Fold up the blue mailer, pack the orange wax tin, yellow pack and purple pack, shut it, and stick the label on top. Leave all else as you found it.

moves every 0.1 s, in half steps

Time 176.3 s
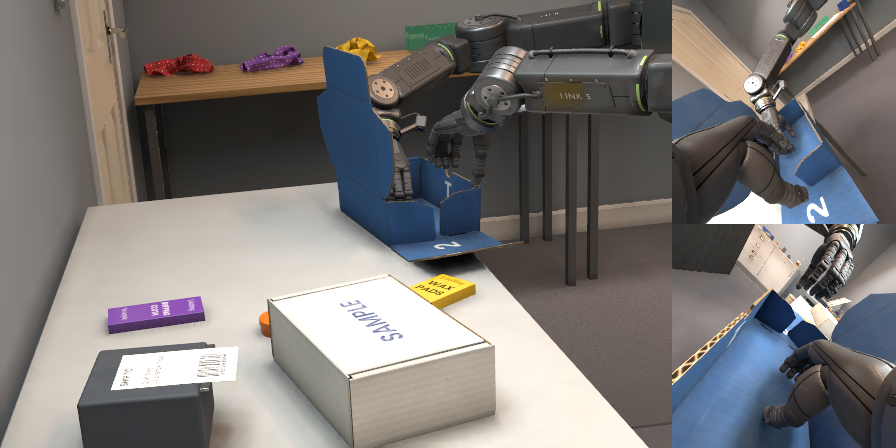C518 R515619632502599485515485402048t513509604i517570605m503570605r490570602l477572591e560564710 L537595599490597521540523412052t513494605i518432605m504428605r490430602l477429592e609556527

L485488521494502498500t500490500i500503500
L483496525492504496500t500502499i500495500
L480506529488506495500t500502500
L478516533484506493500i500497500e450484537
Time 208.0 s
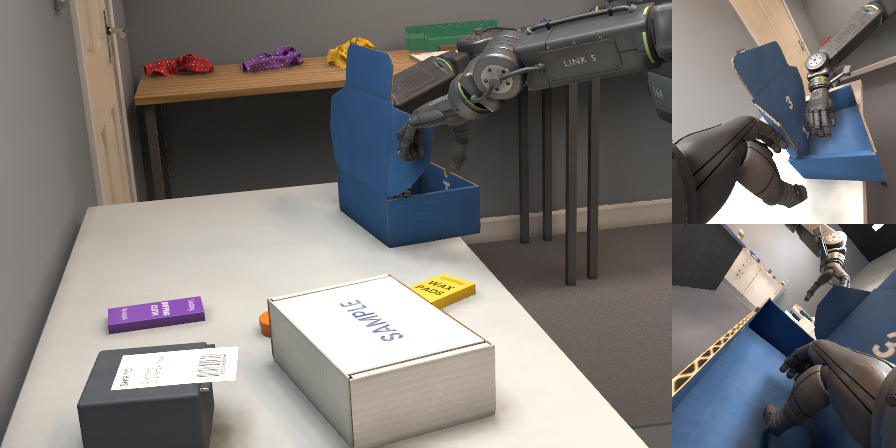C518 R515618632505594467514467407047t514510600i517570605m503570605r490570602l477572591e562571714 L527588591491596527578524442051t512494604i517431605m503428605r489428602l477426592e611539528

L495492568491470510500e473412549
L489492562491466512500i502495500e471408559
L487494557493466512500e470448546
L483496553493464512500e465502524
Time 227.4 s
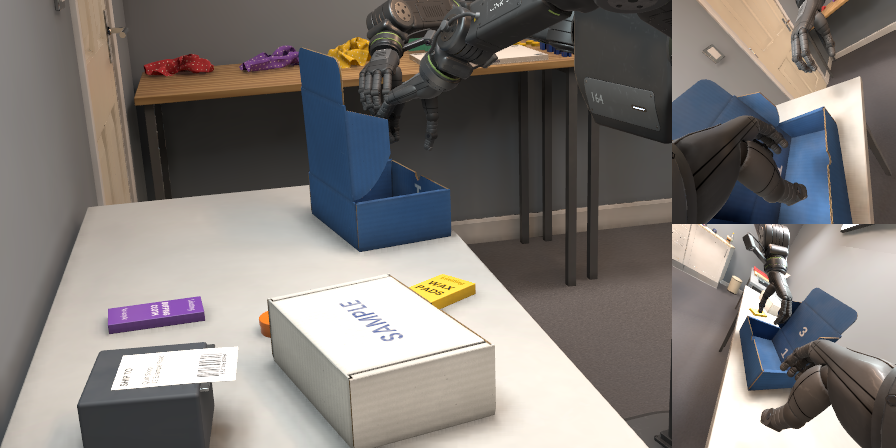C518 R517587684504597474465477409053t512507604i518572605m503573605r490573602l477572591e572556767 L521589623491599507579512440054t513494605i518427606m503428605r489427602l477425591e585524550

R604490622522534505500e662568540 L593498363498472496500t500512500i500488500m500487500r500488500l500490497e617498404
R615488630524536505500e675576525 L592496355498468494500r500492500e627508406
R613492634524536503500e680566507 L527500361498468494500l500497499e587516436
R606494628524536503500e679536491 L451504371498468492500m500499500e533516474
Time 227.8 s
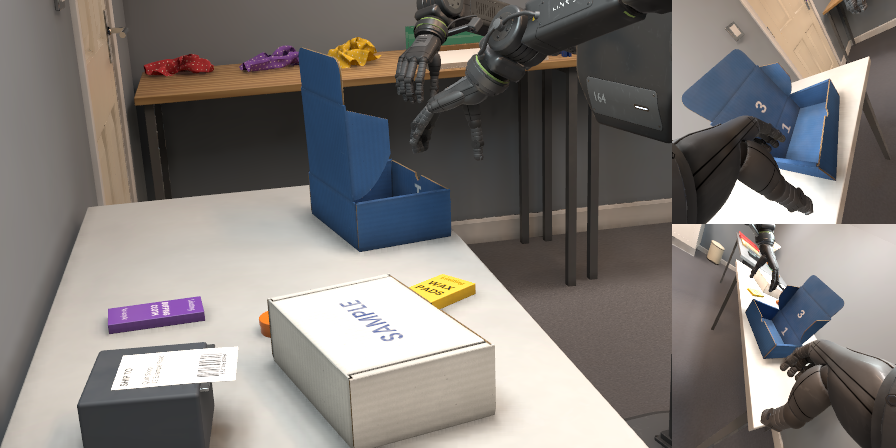C518 R535585706496599486447486416053t512507604i518572605m503573605r490573602l477572591e600568773 L532588600492600505589510455075t513504605i518417605m503417605r489417602l477417588e604524535

R575498592518526501500e633510489 L392506378496468492500e484514501
R541498552 L370506379496468492500e459518514
L366504379496466494500e447522521
L364504379496466496500e437528527
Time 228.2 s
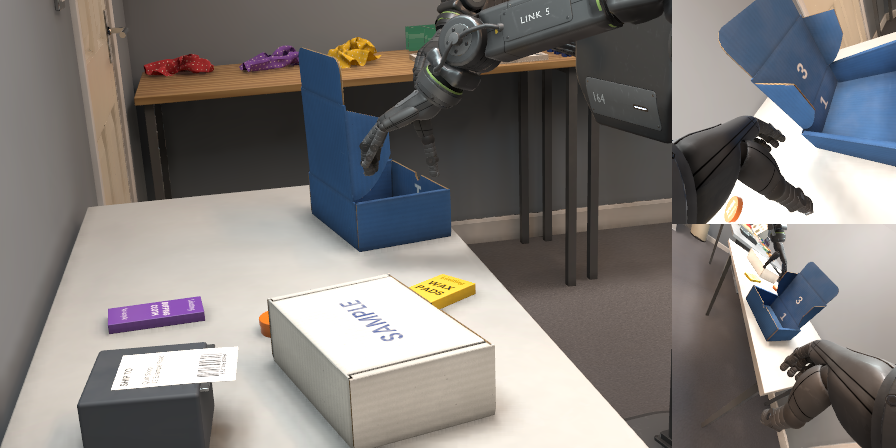C518 R541585715495600493440491420053t512507604i518572605m503573605r490573602l477572591e617569771 L511589580497600503596504472075t513505605i518417605m503417605r489417602l477417588e599528535

L364504379496466496500e428534534
L364502379496468498500e420540544
L364502379496468498500
L372502387496468498500
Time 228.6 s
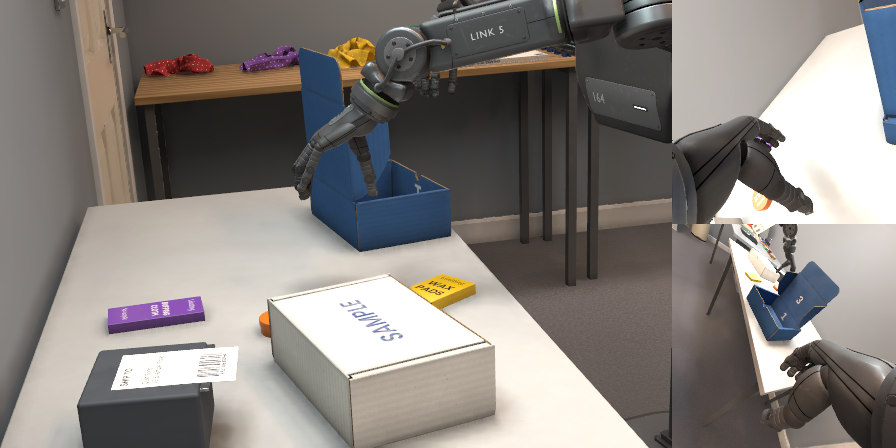C518 R542585715495600493440491420053t512507604i518572605m503573605r490573602l477572591e617569771 L489590560500600501599501489075t513505605i518417605m503417605r489417602l477417588e587534542

L410502419
L452502457498486500500
hold
hold
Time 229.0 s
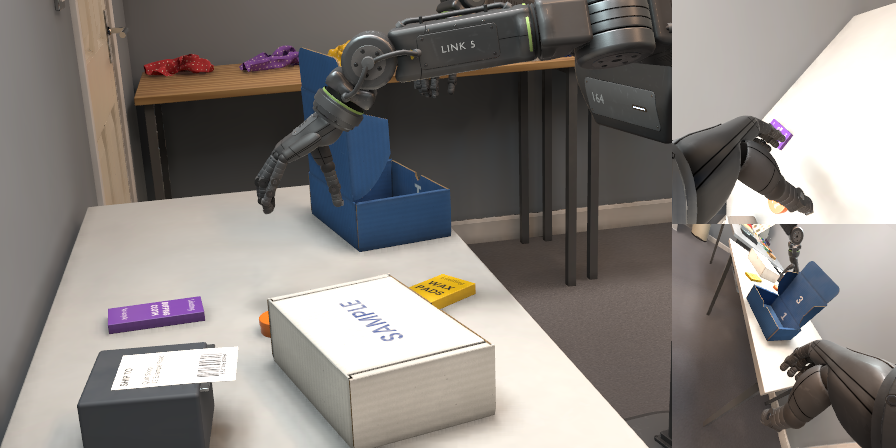C518 R542585715495600493440491420053t512507604i518572605m503573605r490573602l477572591e617569771 L480590552501600500600499497075t513505605i518417605m503417605r489417602l477417588e578541549

hold
R502500498
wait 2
L502498500
hold
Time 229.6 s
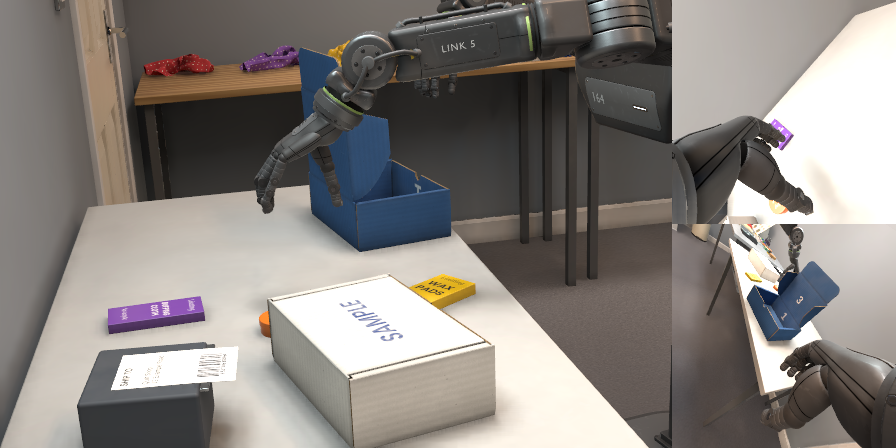C518 R542585715495600493440491420053t512507604i518572605m503573605r490573602l477572591e617569771 L480590552500600500600500498075t513505605i518417605m503417605r489417602l477417588e577541549

hold
hold
B503503500
B511513502
B521525503
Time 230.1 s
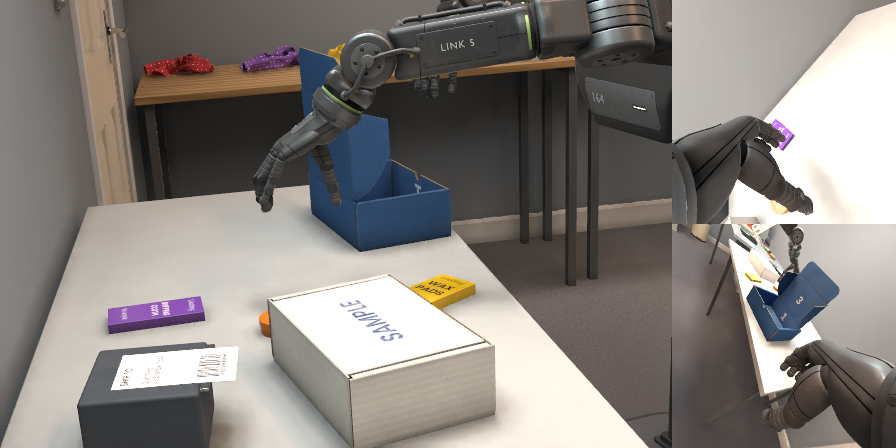C518 R541586714495600492440491420053t512507604i518572605m503573605r490573602l477572591e616569769 L479589551500600499600500498075t513505605i518417605m503417605r489417602l477417588e576541547

B529535504
B532538504
B529534504
B520523503
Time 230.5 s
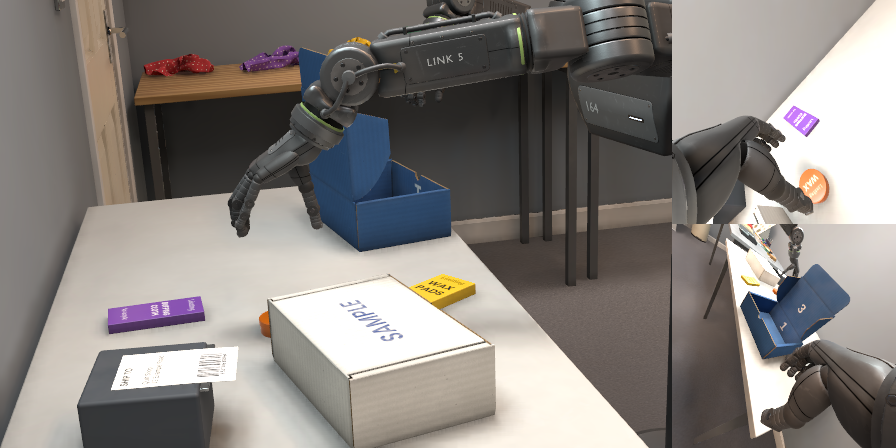C518 R533585695495600493441492420053t512507604i518572605m503573605r490573602l477572591e607569751 L474591532500600501600500499075t513505605i518417605m503417605r489417602l477417588e571541529

B508510501
L507490512
hold
hold
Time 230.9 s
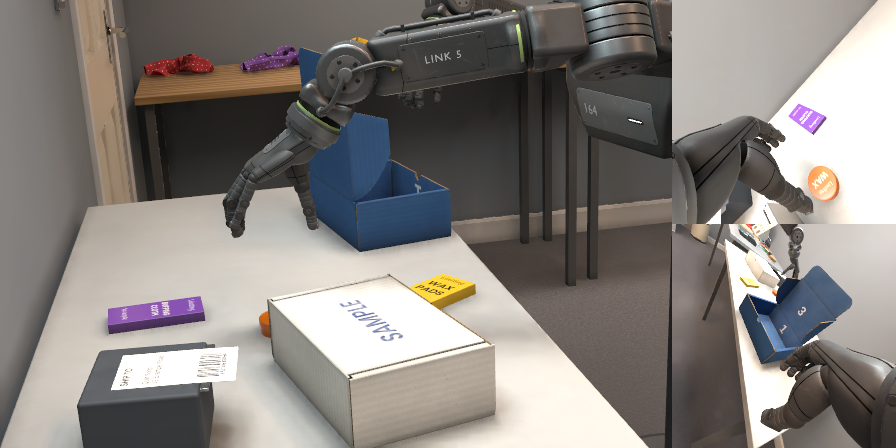C518 R532585691495600493441491419053t512507604i518572605m503573605r490573602l477572591e607569748 L473590527500600500600500499075t513505605i518417605m503417605r489417602l477417588e570540525

hold
hold
hold
hold
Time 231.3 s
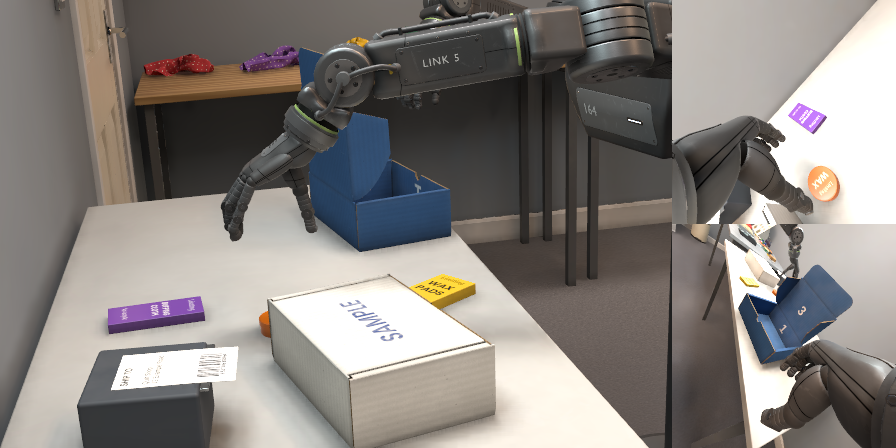C518 R532586691495600493441492419053t512507604i518572605m503573605r490573602l477572591e606569748 L472591527500600500600500499075t513505605i518417605m503417605r489417602l477417588e570541526

hold
hold
hold
L500554494
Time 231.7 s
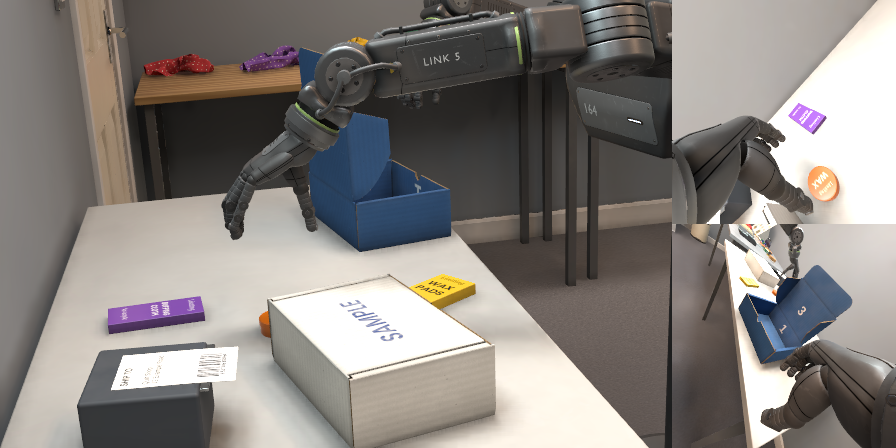C518 R532586691495600493441491419053t512507604i518572605m503573605r490573602l477572591e606569748 L472590527500600500600500499075t513505605i518417605m503417605r489417602l477417588e570541526

L500604492
L500628492
L500610494
L502568498
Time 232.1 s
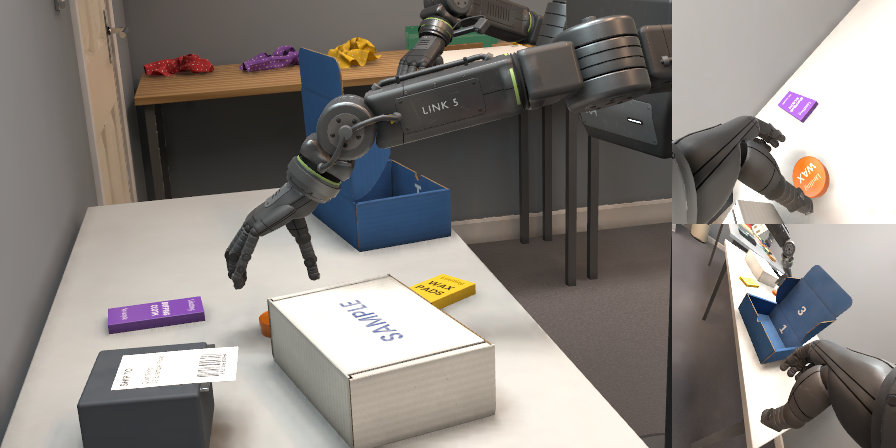C518 R532586691495600493441491419053t512507604i518572605m503573605r490573602l477572591e606569748 L472608526500600500600500499075t513505605i518417605m503417605r489417602l477417588e568550525

hold
L504508500
hold
hold
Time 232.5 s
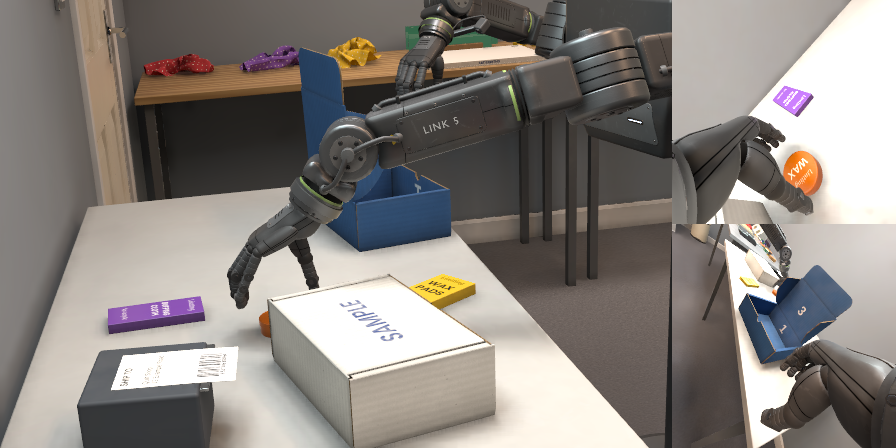C518 R532585691495600493441491419053t512507604i518572605m503573605r490573602l477572591e607569748 L472612526500600500600500499075t513505605i518417605m503417605r489417602l477417588e568552525

L502500498
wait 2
L504508500e496500504
L504518500
L504526500
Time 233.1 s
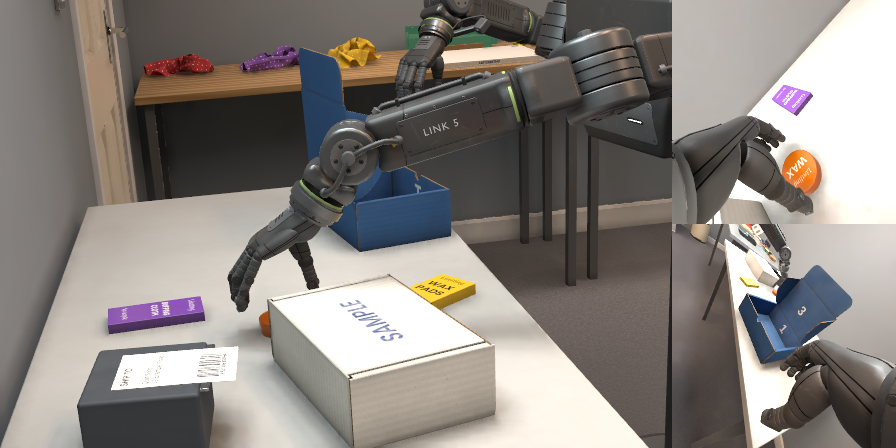C518 R532585691495600493441491419053t512507604i518572605m503573605r490573602l477572591e606569748 L472613526500600500600500499075t513505605i518417605m503417605r489417602l477417588e568552526

L502530500
L502530498
L502528498
L502520500
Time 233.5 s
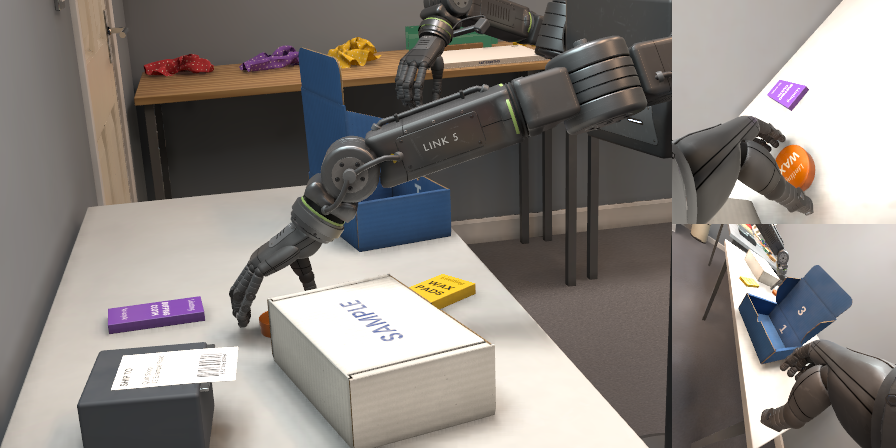C518 R532585691495600493441491419053t512507604i518572605m503573605r490573602l477572591e606569748 L472618526500600500600500499075t513505605i518417605m503417605r489417602l477417588e567555526

L502510500
hold
hold
hold
Lt500496500i500505500m500505500r500505500l500505502
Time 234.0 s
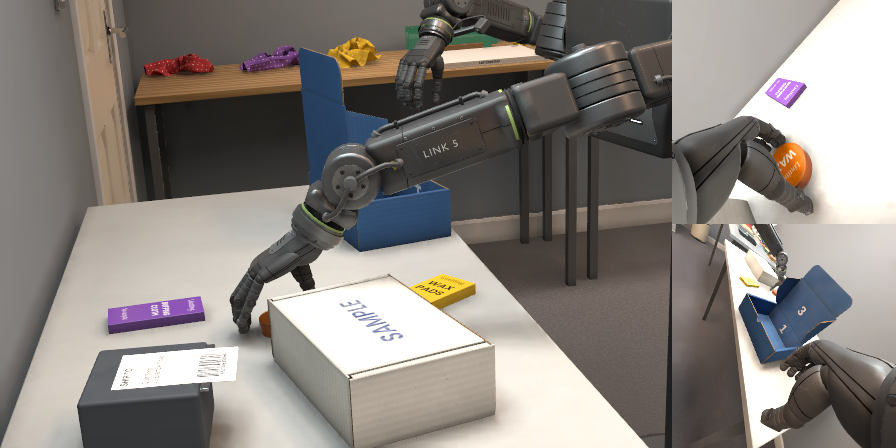C518 R532585691495600493441491419053t512507604i518572605m503573605r490573602l477572591e607569748 L472620526500600500600500499075t513504605i518417605m503417605r489417602l477417588e567556527

Lt500490500i500511500m500511500r500511500l500510503
Lt500490500i500511500m500512500r500511500l500511503
Lt500491500i500510500m500512500r500511500l500508501
Lt500491500i500504500m500505500r500505500l499502499
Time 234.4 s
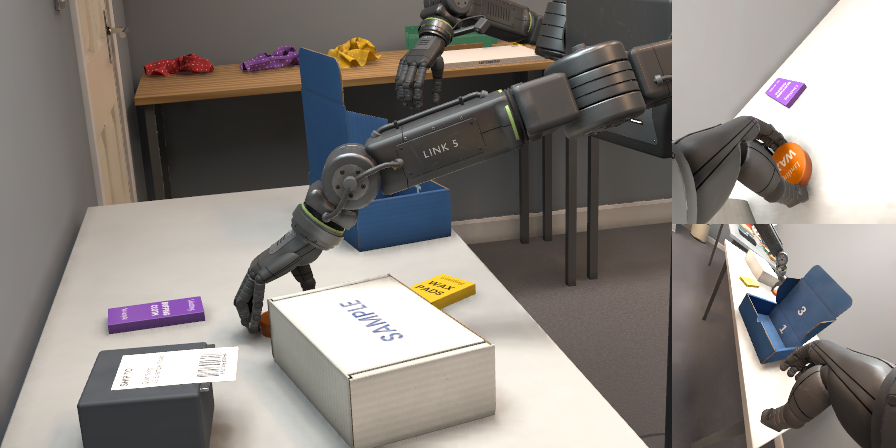C518 R532585691495600493441491419053t512507604i518572605m503573605r490573602l477572591e607569748 L472620526500600500600500499053t513495605i517429606m503429605r489428602l478431593e567556527

Lt500499500i500499500m500505500r500505500
Lt500499500i500501500m500500499r500504500l499501498
Lt500495500i500504500m500502500
Lt500490500i500505500
Lm500503500
